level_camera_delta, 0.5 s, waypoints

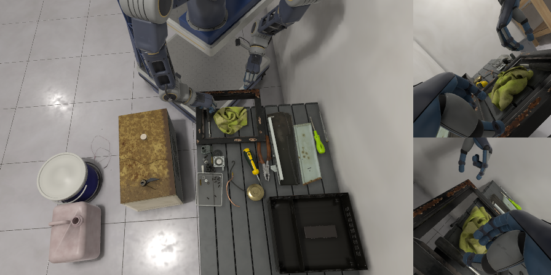R -53 929 538, 4 99 10, 100 -4 0, 23, tips 12 21 105, 18 57 105, 3 57 105, -10 58 102. L 113 936 649, -25 87 -43, 8 46 89, 26, tips 12 -12 104, 13 -66 105, 5 -37 63, -9 -34 56. Camera 1507, -5 92 39, 100 5 0

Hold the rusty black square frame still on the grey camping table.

R511512505500492499501t500500500i500501500r500501500 L481516499494510501499t500500500i500500500m500500500r500500500
